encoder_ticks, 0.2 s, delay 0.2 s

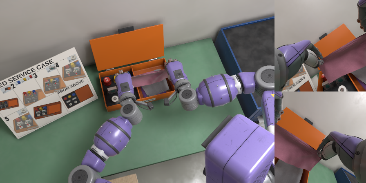R joints 106 31 -105 111 10 -84 102, 591 -74 194, 56 -8 -82, 81 -11 57, 0, tips 15 43 122, 21 57 125, 4 56 124, -12 53 122. L joints 82 46 -75 109 7 -55 74, 618 119 193, 57 -8 -82, -81 11 -57, 0, tips 16 -43 122, 21 -57 125, 4 -57 125, -12 -53 122. Torso joints 493. Base. Camera 69 255 1300, 39 -13 -91, -38 -93 -3
3251,2406,857,3312,2164,1088,3213,0,15,43,122,21,57,125,4,56,124,-12,53,122,2985,2572,1197,3287,2123,1419,2889,0,16,-43,122,21,-57,125,4,-57,125,-12,-53,122,493,0,0,2048

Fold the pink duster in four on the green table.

3251,2406,857,3312,2164,1088,3213,0,17,52,118,20,48,122,4,55,123,-12,53,122,2985,2572,1197,3287,2123,1419,2889,0,16,-53,118,21,-49,122,4,-54,123,-12,-53,122,493,0,0,2048
